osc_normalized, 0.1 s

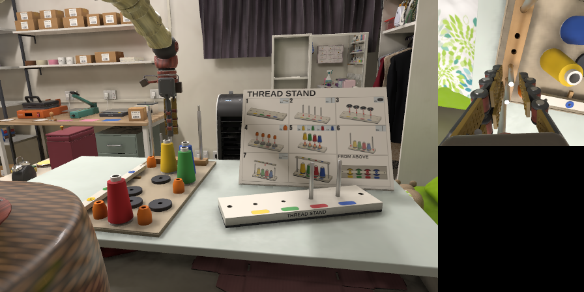R 849 8 930, -1 0 -100, -98 -20 1, 24. Base. Camera -169 -351 1142, 95 18 -25, 17 -98 -3

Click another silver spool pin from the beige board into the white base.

[0.002, 0.000, -0.037, 0.000, 0.000, 0.000, 0.64, 0.000, 0.000, 0.000]
